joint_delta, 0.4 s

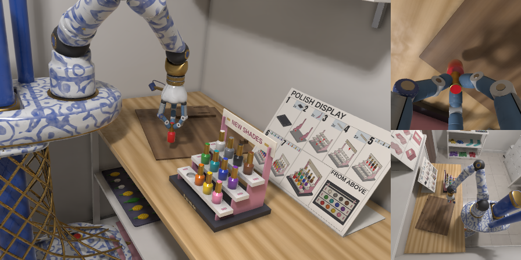R joints -96 -50 -115 134 -71 47 33, 349 -156 110, 1 1 -100, 100 0 1, 10, tips 0 -14 145, 11 7 146, -11 6 145. Torso joints 589. Base. Camera -201 -1143 626, 50 76 -42, 86 -51 10

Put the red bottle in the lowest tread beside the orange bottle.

R673495526452542522282510t500524485i470482475m530483475 B500500500
